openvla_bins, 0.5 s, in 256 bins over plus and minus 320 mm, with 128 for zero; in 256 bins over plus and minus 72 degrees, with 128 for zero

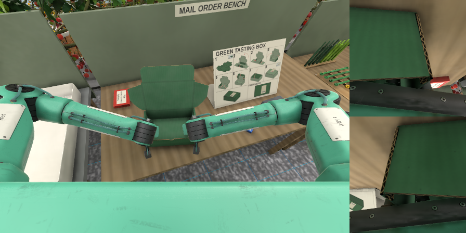R 104 48 708, 12 1 99, -98 17 12, 22. L -144 66 696, -19 4 98, -98 -6 -19, 22. Base. Head 0 55. Camera 638, 0 -57 -82

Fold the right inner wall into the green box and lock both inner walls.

128 128 128 128 128 128 73 128 128 128 128 128 128 70 128 128 128 128 128
